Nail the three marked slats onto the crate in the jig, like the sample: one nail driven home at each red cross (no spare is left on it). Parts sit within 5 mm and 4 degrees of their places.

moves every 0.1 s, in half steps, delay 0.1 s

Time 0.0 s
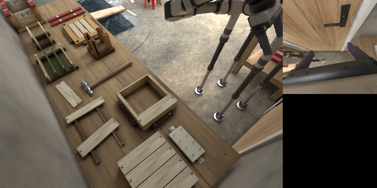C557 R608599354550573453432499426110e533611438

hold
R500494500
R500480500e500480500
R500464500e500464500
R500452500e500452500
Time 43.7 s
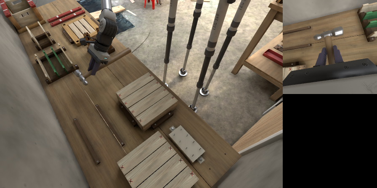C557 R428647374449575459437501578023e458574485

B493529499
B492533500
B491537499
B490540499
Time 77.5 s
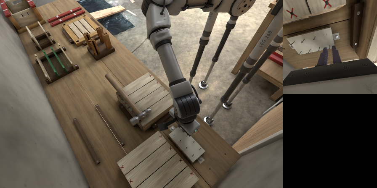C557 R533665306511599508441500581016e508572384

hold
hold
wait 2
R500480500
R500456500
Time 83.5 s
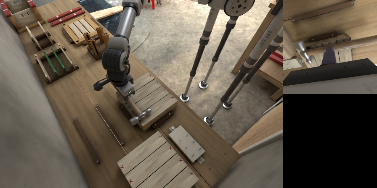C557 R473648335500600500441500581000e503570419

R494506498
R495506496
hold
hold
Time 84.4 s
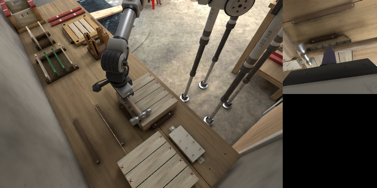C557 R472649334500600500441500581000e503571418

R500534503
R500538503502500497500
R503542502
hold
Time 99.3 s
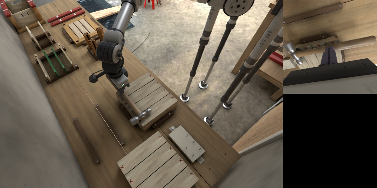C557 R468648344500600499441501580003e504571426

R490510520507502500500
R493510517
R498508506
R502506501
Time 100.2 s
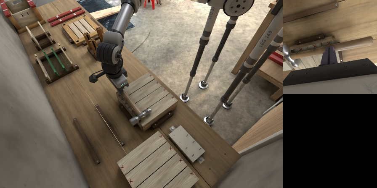C557 R466650347500600502441498581003e504571426

hold
hold
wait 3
R500488500
R500476500500500500487
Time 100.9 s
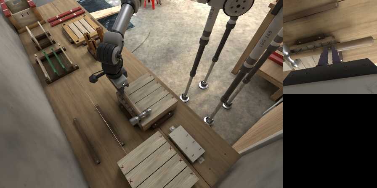C557 R466650347500600503441498581014e504571426

R503474502497498500500
R505484504494498498500
R502494504
R500498503
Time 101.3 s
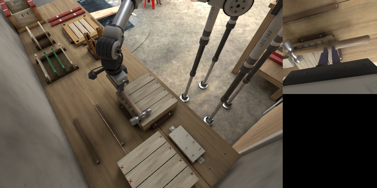C557 R467646347500600500441500580005e505569428

hold
hold
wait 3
R493510493
R488518489
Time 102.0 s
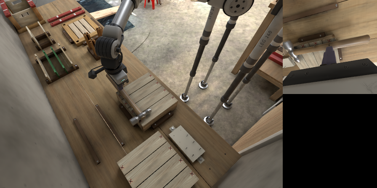C557 R467646347501600500441500580000e505569429

R489520492
R494514498
R495508496
R494508495
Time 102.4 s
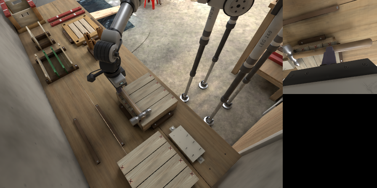C557 R465649346500600500441500580000e504571426

hold
R498508499
hold
hold
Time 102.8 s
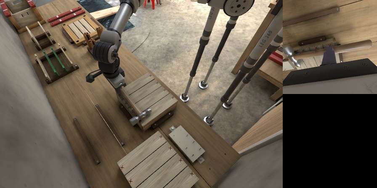C557 R464649345500600500441500580000e504572425

hold
R502516501
R503524502
R503530502
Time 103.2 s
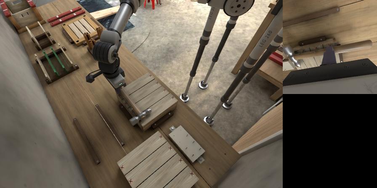C557 R464649345500600499441500580000e504572425

R502536504502500497500
R502540504
R502544504
hold
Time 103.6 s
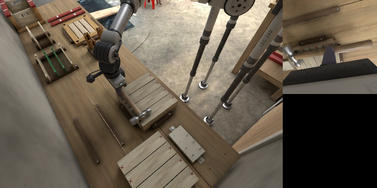C557 R465649345500600499440500580000e504572425

hold
hold
hold
hold
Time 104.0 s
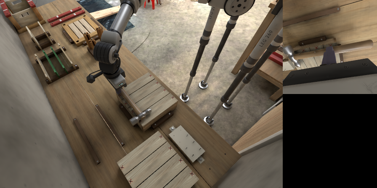C557 R465649345500600499440501580000e504572425

hold
R500542507
hold
hold
hold
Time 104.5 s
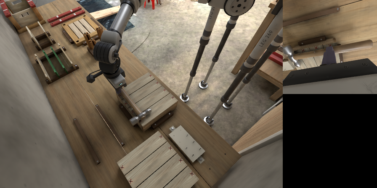C557 R464649345500600499440501580000e504572425

hold
hold
hold
hold
hold
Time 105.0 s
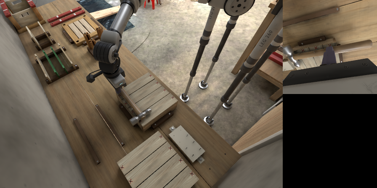C557 R464649345500600499440500580000e504572425

hold
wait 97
R502530501
R502522501
R501512498501502498500
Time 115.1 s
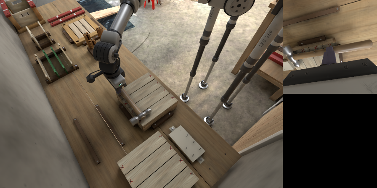C557 R464649345500600500440500580000e504572425

R501504498500502500500
hold
R500504500
hold
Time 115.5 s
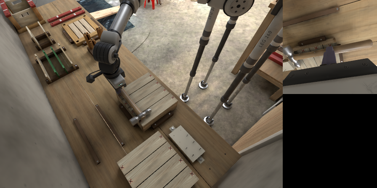C557 R464649345500600500441500581000e504572425

hold
hold
R500496500
R502490501
R508484506
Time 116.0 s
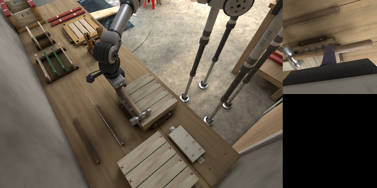C557 R464649345500600500441500581000e504572425

R515482511
R511488508
hold
hold
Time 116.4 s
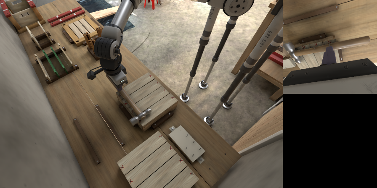C557 R466646346500600500441500581000e505569428

hold
hold
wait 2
R498492503492488501540
R494484505486478502540
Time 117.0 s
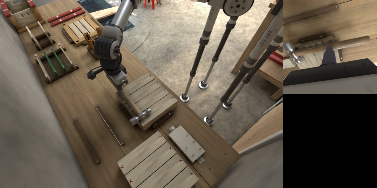C557 R466646346500600500441500581000e505569428

R491480509480472503540
R493484507478468504540
R491488509478466504540
R491492509478466504539
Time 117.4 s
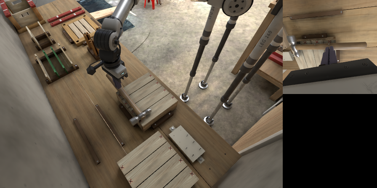C557 R465642348500599487427508568009e506571436

R493496507478468504500
R493498507478468504500
R493498507476468502500
R491498509476468502500
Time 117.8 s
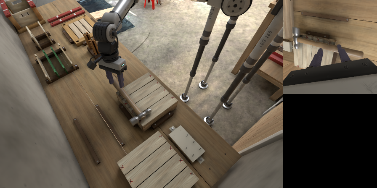C557 R463641349502596472413515547048e508577445

R491498509478468504500
R494498508478466504500
R496498509478466504500
R496500509478468504500
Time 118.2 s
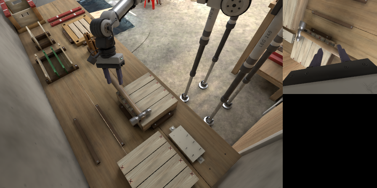C557 R462640351508590458405519523048e509586451

R495500511478468504500
R494498508478468504500
R493496510478466504500
R496496509478466504500
